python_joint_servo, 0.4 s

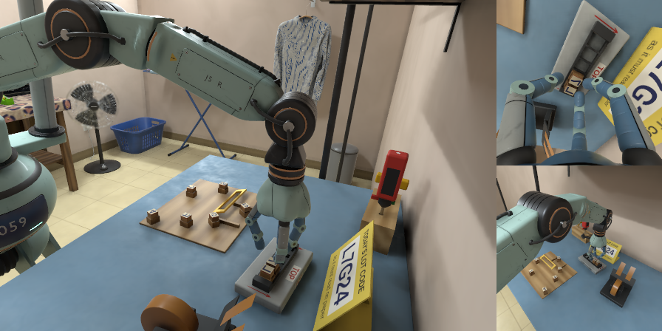R joints -9 59 47 -1 67 17, 656 112 79, 0 1 -100, 99 -13 0, 28, tips 0 -35 147, 13 7 147, -13 8 147. Torso joints 272. Base. Camera 769 -322 442, -35 85 -40, 91 41 5
arm.servo_j([-0.163, 1.023, 0.812, -0.017, 1.166, 0.293])
arm.gripper.move(0.028)
arm.move_thumb(0.000, -0.035, 0.147)
arm.move_index(0.013, 0.007, 0.147)
arm.move_middle(-0.013, 0.008, 0.147)
torso.move(0.272)
base.move(0.000, 0.000, 0.000)

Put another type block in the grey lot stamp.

arm.servo_j([-0.234, 0.775, 1.285, -0.015, 0.921, 0.563])
arm.move_middle(-0.014, 0.009, 0.147)
